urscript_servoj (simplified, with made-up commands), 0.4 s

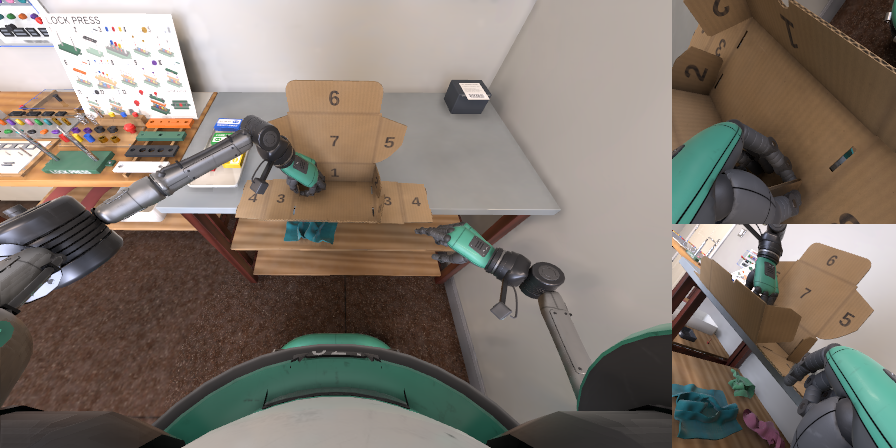R joints -23 22 16 107 103 -55 -88, 377 -238 790, 43 45 -78, 52 59 62, 49, tips 15 3 124, 15 91 125, 6 43 74, -10 40 66, -21 39 60. L joints 60 34 -66 86 68 -67 -57, 536 103 818, 29 27 -92, 5 95 30, 13, tips 17 -40 124, 22 -55 120, 3 -82 119, -14 -90 120, -27 -91 109. Torso joints 266. Base. Head 0 52. Camera 111 -1 1306, 54 0 -84, 0 -100 0
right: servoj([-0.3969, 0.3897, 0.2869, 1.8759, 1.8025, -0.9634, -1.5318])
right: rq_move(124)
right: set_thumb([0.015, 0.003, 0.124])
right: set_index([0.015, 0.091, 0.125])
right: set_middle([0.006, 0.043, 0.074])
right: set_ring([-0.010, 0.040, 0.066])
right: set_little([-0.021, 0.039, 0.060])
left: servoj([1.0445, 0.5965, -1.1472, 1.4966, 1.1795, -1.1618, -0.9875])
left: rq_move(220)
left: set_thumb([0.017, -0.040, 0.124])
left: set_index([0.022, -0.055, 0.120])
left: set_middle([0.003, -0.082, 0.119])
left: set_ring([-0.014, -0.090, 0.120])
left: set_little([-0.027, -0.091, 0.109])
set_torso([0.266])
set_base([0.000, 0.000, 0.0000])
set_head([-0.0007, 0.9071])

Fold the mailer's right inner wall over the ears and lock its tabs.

right: servoj([-0.2248, 0.3007, 0.2701, 1.5535, 1.9221, -1.0617, -1.7864])
right: set_ring([-0.010, 0.041, 0.066])
left: servoj([1.0498, 0.5568, -1.1824, 1.4171, 1.1577, -1.1906, -0.9943])
left: rq_move(255)
left: set_thumb([0.016, -0.057, 0.117])
left: set_index([0.020, -0.042, 0.113])
left: set_middle([0.003, -0.090, 0.121])
left: set_ring([-0.012, -0.091, 0.122])
left: set_little([-0.028, -0.092, 0.108])
set_torso([0.265])
set_base([0.000, 0.000, 0.0001])
set_head([-0.0028, 0.9046])
